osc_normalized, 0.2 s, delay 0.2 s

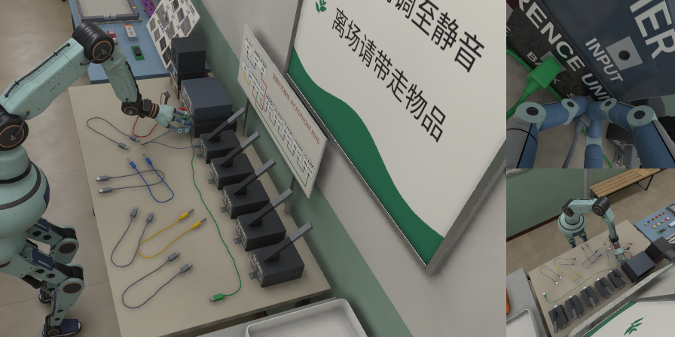R 617 184 48, 87 -11 -48, 11 -90 41, 4, tips 0 -12 145, 2 2 141, -11 11 146. Base. Camera 128 -1348 1358, 34 64 -69, 93 -36 13

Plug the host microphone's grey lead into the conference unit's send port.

[-0.089, 0.013, 0.058, 0.000, 0.000, 0.007, 0.93, 0.000, -0.090, 0.043, 0.076, 0.046, 0.052, -0.114, 0.078, 0.071, 0.003, 0.000, 0.000]
